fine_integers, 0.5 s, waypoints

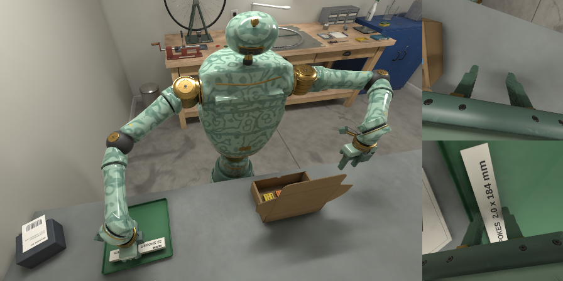R 486 -494 35, -1 -1 -100, -100 -8 1, 34. L 341 385 141, 1 4 -100, -6 100 4, 51. Base. Camera 751 -244 824, -69 9 -72, 16 99 -3
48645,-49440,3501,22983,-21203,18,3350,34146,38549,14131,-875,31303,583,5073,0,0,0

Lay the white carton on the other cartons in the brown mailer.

43616,-37761,8755,23094,-21110,-93,2780,34068,38602,14163,-874,31291,574,5073,11,-13,0
